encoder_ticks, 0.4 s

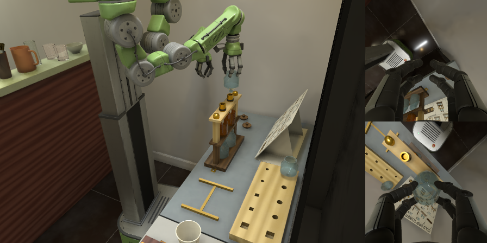R joints -49 12 75 31 106 164 29, 403 176 408, 0 0 -100, -59 81 0, 31, tips 19 -23 146, 18 24 146, -18 25 146, -18 -25 146. L joints 75 -40 82 63 132 132 -78, 168 522 248, 0 0 -100, 70 72 0, 14, tips 18 15 147, 18 -15 147, -18 -15 146, -18 15 146. Torso joints 834. Base. Camera 622 -1048 878, -32 80 -51, 94 34 -6
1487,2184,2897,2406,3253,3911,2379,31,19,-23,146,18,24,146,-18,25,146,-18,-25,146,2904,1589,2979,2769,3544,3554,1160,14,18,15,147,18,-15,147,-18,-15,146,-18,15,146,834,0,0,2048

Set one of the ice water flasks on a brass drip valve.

1489,2183,2896,2403,3270,3895,2394,16,18,-4,139,18,-5,134,-18,-3,135,-18,5,134,2903,1590,2977,2769,3545,3552,1162,14,18,15,147,18,-15,147,-18,-15,146,-18,15,147,835,0,0,2048
